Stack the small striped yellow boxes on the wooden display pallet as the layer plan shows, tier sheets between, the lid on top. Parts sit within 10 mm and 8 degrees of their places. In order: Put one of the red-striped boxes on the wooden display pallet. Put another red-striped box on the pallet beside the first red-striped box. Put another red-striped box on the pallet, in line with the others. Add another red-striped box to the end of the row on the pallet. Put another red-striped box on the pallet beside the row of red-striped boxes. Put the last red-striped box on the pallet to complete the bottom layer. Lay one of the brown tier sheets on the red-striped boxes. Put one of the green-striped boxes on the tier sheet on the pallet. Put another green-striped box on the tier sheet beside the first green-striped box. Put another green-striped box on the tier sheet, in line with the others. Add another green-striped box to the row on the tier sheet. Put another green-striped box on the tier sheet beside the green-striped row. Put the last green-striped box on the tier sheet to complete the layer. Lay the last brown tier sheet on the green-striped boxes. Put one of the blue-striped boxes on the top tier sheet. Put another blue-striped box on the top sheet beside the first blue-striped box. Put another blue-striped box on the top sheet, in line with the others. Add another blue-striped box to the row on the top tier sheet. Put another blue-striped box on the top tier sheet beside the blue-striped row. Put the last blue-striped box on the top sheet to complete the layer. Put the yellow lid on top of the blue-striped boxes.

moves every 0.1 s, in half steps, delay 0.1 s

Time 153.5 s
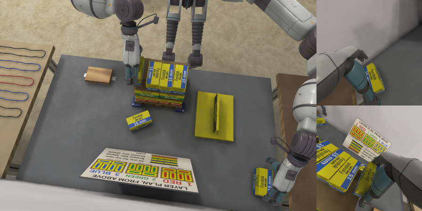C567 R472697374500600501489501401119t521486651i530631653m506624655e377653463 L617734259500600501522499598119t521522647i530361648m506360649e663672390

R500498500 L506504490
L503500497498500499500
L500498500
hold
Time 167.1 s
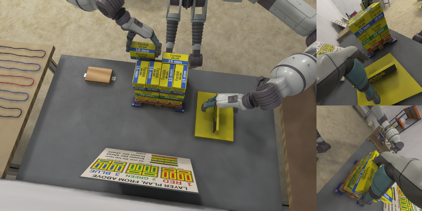C567 R479699400497597475599500488119t521489652i531633651m506624655e372665488 L572733341500600500599500487119t521516651i530368653m506370654e682681406

R497530482 L500546500t500491501i500505500m500505500
R499520489 L500536500i500503499m500504500
R498512496 L500524500t500495501i500503501m500503501
Rt499520503i499475506 L500510500t499500500i500501500m500501500
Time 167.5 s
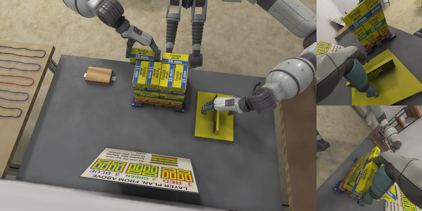C567 R478706396498597476599499487119t521489652i531633651m506624655e372666486 L572742341500600500599500487104t522504653i530379654m506379654e682685406

Lt500501500
hold
hold
R500502500t499510502i499488504m500492501 Lt500498500i500504500m500504500
Rt500501500i500500501m500500501 Lt500496499i500506500m500505500
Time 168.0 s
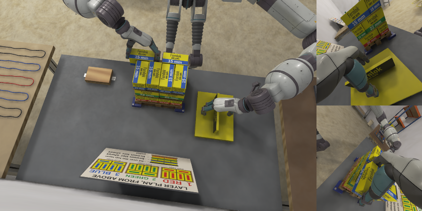C567 R478706396498597475599499487119t521489652i530633651m506624655e372666486 L572743341500600500599500487103t521504654i530380654m506380654e682685407

R500502500t500499500i501500500m500501500 Li500506500m500505500
Ri500497501 Lt500496500i500506500m500505500
Rt500501501i499495502m500501500 Lt500494500i500506500m500505500
R500502500i499497501 Lt500494500i500506500m500505500
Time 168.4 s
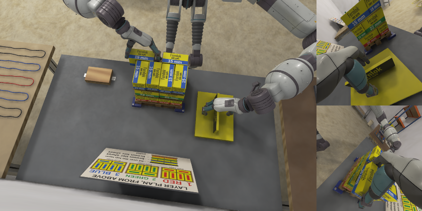C567 R478706397498597475599499487119t521482650i531640649m506626655e372666486 L572743341500600500599500487090t521498653i530389654m506387654e682685407

Rt500504501i500500497m500505499 Lt500495500i500506500m500505500
R500500500t501501500i500507494m500509497 Lt500495500i500506500m500505500
R500490500498500499500t501498498i500507490m500509496 Lt500495500i500506500m500505500
R499478502498498496500t501497498i500505495 Lt500495500i500505500m500505500
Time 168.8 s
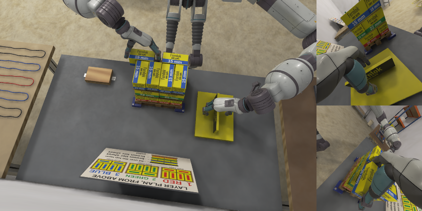C567 R478706397498597475599499487119t521481650i530640648m506631654e372666486 L572743341500600500599500487078t521492653i530395654m506392654e682685407

R498470506498496485500t500499499i500500501 Lt500495500i500505500m500505500
R494470510496492475500t500501500i500498504 Lt500495500i500505500m500505500
R496474510494492471500i500496503 Lt500495500i500505500m500505500
R503480508496494475500i500496502 Lt500496500i500505500m500505500
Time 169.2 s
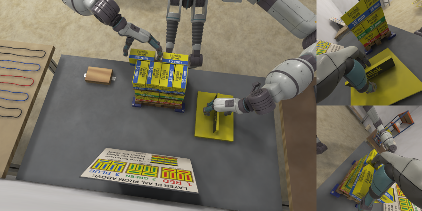C567 R478700398510596473599487491119t522479648i530644645m506637651e371667495 L572743341500600500599500487063t521485653i530403654m506400654e682685407

R519490503498496485500i500497502 Lt500496500i500505500m500505500
R530498497i500497502 Lt500496500i500504500m500505500
R535500493500500497500i500497502 Lt500496500i500504500m500505500
R537500495i500497502 Lt500496500i500504500m500505500
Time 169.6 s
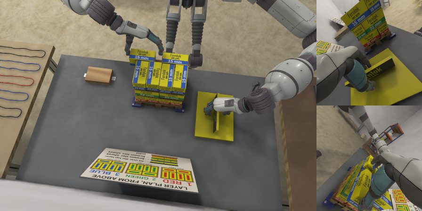C567 R482698398520594472597477494119t521479648i530639647m506637651e371667493 L572743341500600500599500487052t522480653i530409654m506406654e682685407

R534500498i500497502 Lt500496500i500504500m500505500
R531500498 Lt500496500i500504500m499505500
R518498497i500499501 Lt500496500i500504500m499505500
R504492498t500502501 Lt500496500i500504500m500505500
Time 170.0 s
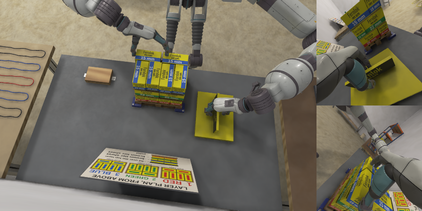C567 R489698397520594472597477493119t521479648i530636650m506637651e372667488 L572743341500600500599500487042t522475653i529414654m506413654e682685407

R484476500500500500500 Lt500496500i500504500m500505500
R467462501502500501500 Lt500496500i500504500m500505500
R452458500506500502500t500499500 Lt500496500i500504500m500505500
R439464497509500505500t500499500 Lt500496500i500504500m500505500
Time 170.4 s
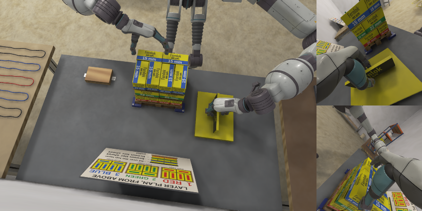C567 R485693397520594472597478493119t521480648i530636650m506637651e372666491 L572743341500600500599500487031t522471653i529419654m506419654e682685407

R419484492512502508500 Lt500496500i500504500m500505500
R404500491513502509500 Lt500495500i500504500m500505500
R394514490515502510500 Lt500495500i500504500m500505500
R390518489516502512500 Lt500495500i500504500m500505500
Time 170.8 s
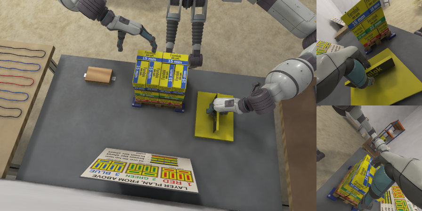C567 R468690396515597479598483491119t521479648i530636650m506637651e371667496 L572743341500600500599500487020t522465653i529424654m506425655e682685407

R387522489518502513500 Lt499495500i500505500m500505500
R387524489517502515500 L500498500t499495500i500505500m500505500
R390524489515502513500 L500490500t500495500i500505500m500506500
R397524490515502513500 L500476500t500501500i500505500m500500499e501484498
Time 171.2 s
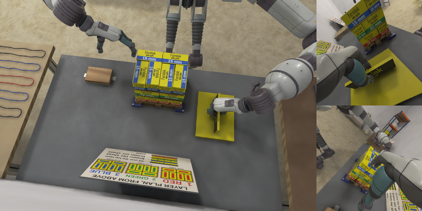C567 R445694395508599490599491488119t521479648i530636650m506637651e371667499 L572743341500600500599500487010t521460653i529430655m506431655e682685407

R410520490514502512500 L500454500t500494498i500504498m500502498e503472497
R429516493512500511500 L498436499500498500500t501482494i500510495m501505497
R450512496 L496422502t503471490i500515493m501510496
R470508498506500505500 L493412505501496498500t504469488i499517492m501511495
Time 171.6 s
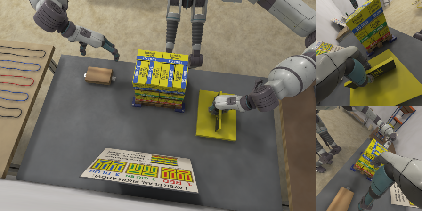C567 R427698393502600498599498488119t521479648i530636650m506637651e371668498 L572733341500600499599500488007t521459653i530432654m506431654e682680406

R486504498 L489402506500492500500t503470489e498458496
R496502499 L485396508500490500500i499518493e498452496
L482388508500490500500t503471489e495450493
L482388511501490498500i501519492e492454491
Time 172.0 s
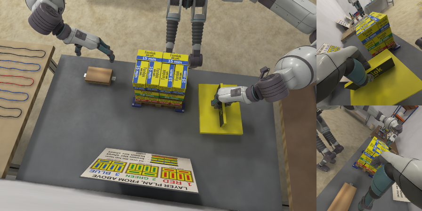C567 R425699393500600500599500487119t521479648i530636650m506637651e371667497 L570712342500600499600500493006t522458653i528431654m506432654e682671405

L481386510500488500500e491450492
L481388510500486500500e487448491
L477390511500486500500e488450492
L471404515502482501500e485452492
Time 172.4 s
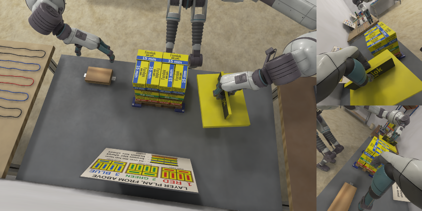C567 R424698393500600500599500487119t521479648i530636650m506637651e371667497 L566689344501600500600499502006t521458653i528431654m506432654e679660403

Re500504500 L463424518502478501500e487456494
L456440523500472500500
L449470527500468500500
L440478529499464502500
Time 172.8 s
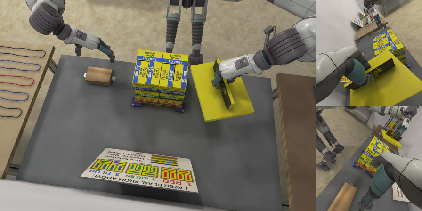C567 R425699393500600500599500487119t521479648i530636650m506637651e371668497 L558674348501600500598499519006t521458653i528431654m506432654e677652402

L438494531500460500500
L437500532500460500500e477458490
L436502534499460502500
L436502534499460502500
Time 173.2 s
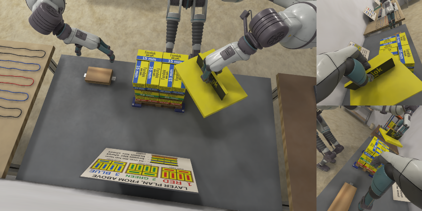C567 R425699393500600500599500487119t521479648i530636650m506637651e371667497 L545673355501600501589499546006t521458653i528431654m506432654e672644400

L437502532499460502500
L437502532500460500500
L437502532500460500500e440446477
L436502534498460499500
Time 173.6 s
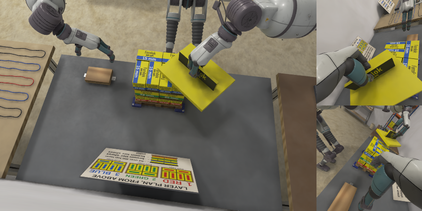C567 R425699393500600500599500487119t521479648i530636650m506637651e371667497 L532673362500600501572499569006t521458653i528431654m506432654e662635395

L436502534498460499500
L436502534500460500500
L435502531499460502500
L437506532500460500500e405446481
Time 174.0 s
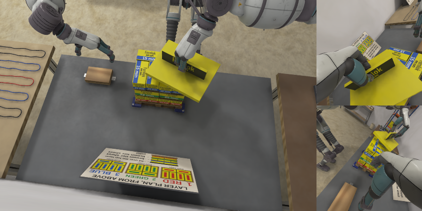C567 R424699393500600500599500487119t521479648i530636650m506637651e371667497 L519673368500600501550499587006t521458653i528431654m506432654e645625390

L437512532498460499500
L440516532498462499500
L447518528498468499500
L459518520500474500500
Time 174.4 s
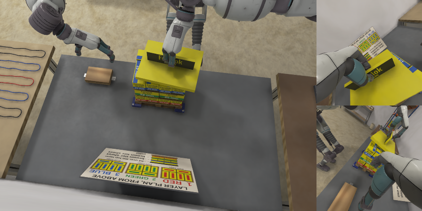C567 R424699393500600500599500487119t521479648i530636650m506637651e371668497 L506676375500600501524499597006t522458653i528431654m506432654e625616387

L474514514500482500500
L485510508500490500500
L493504505
Le495492503
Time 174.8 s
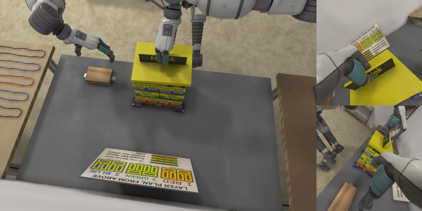C567 R424699393500600500599500487119t521479648i530636650m506637651e371668497 L501679377500600501513499599006t521458653i528431654m506432654e618615386

hold
hold
L498504499499500502500
L498506496496502502500
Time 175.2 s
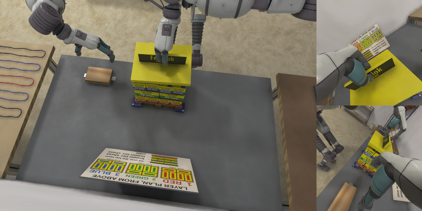C567 R424699393500600500599500487119t521479648i530636650m506637651e371667497 L501679378500600501513499599006t521458653i528431654m506432654e618614386

L498514496496506502500
L498518496495508503500t502471489m500510496
L500522497
L500522497
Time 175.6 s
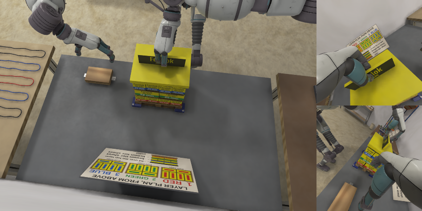C567 R424699393500600500599500487119t521479648i530636650m506637651e371667497 L500682377498600497516503599006t521458653i528431654m505432655e619616385

L498524499
L500524500
L500518500
L500510500
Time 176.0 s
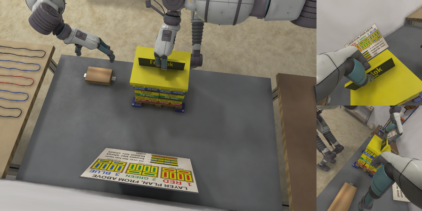C567 R424699393500600500599500487119t521479648i530636650m506637651e371667497 L500687376498600497516503599006t521458653i528431654m505432655e619619384

L500504500
hold
hold
L500502500t501478492i501514494m501507496
L500504500t500492498i500505498m500503499
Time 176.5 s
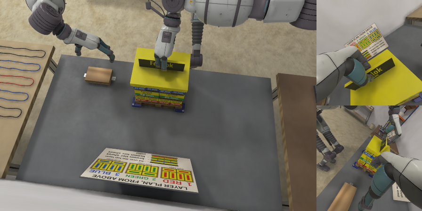C567 R424699393500600500599500487119t521479648i530636650m506637651e371667497 L500688376498600497516503599006t521458653i528431654m505432655e618619383

Lt500501500i499500500m500499500
Li499500500
Li500499500m500499500
L502500501t500500499
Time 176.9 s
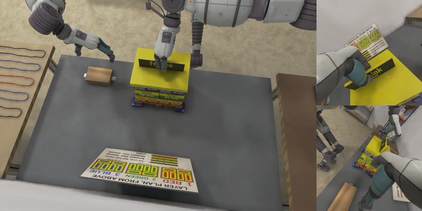C567 R424699393500600500599500487119t521479648i530636650m506637651e371667497 L500688376498600497516503599010t521460653i528430655m505430655e618619383

L502490501t500502500i500497500m500497500e503490505
L503478500t500506500i500492500m500491500e508482509
L513460498t500509500i501489500m501488499
L530450497t500510500i501489500m501488499
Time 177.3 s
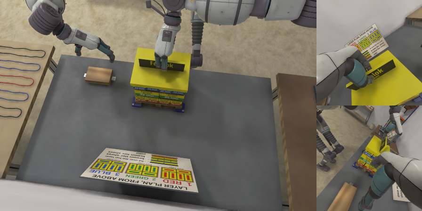C567 R424699393500600500599500487119t521479648i530636650m506637651e371668497 L501685376498600497517503599019t521464653i528424655m505424655e619618384

L553452494t500509500i501490500m501490500e561500516
L573460490501500498500t500505500m500494500e578530508
L593472486t500501500
L605484483504500498500
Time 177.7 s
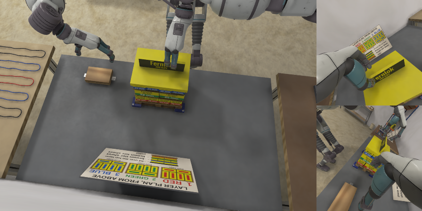C567 R424699393500600500599500487119t521479648i530636650m506637651e371667497 L512676375498600497517503599041t521473653i529412655m506412654e630618387

L615490484
L618496487e618528550
L617498485503500497500e613526556
L611500486e603530559
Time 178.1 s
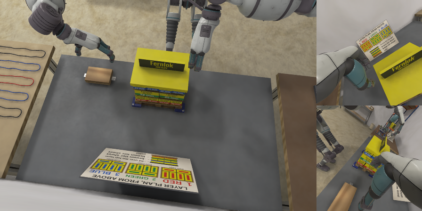C567 R425699393500600500599500487119t521479648i530636650m506637651e371667497 L539674371499600499517501599040t521473653i529412655m506412654e660626397

L594500487e587532552
L576500489e567526545
L552498492501500498500e543516533
L531500495
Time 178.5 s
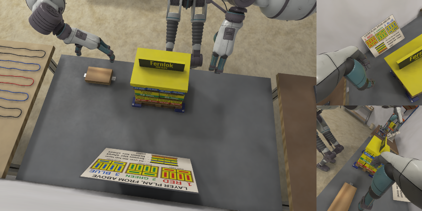C567 R425699393500600500599500487119t521479648i530636650m506637651e371667497 L555674369499600500517500599040t521473653i529412655m506412654e675632407

L514500496
hold
hold
hold
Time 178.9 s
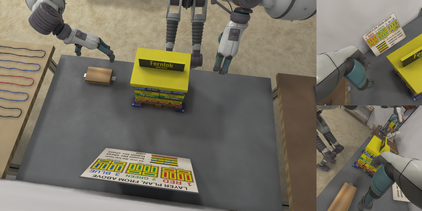C567 R424699393500600500599500487119t521479648i530636650m506637651e371668497 L557674369500600500517500599040t521473653i529412655m506412654e676633408

hold
hold
hold
hold
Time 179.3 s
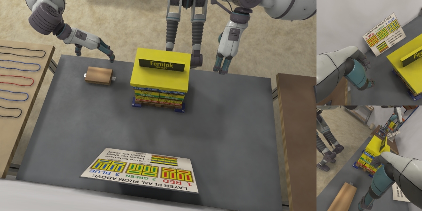C567 R425699393500600500599500487119t521479648i530636650m506637651e371668497 L557674369500600500517500599040t521473653i529412655m506412654e676633408

hold
hold
hold
hold
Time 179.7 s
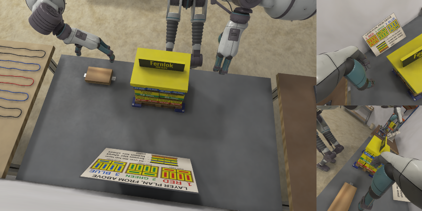C567 R424699393500600500599500487119t521479648i530636650m506637651e371668497 L557674369500600500517500599040t521473653i529412655m506412654e676633408

done
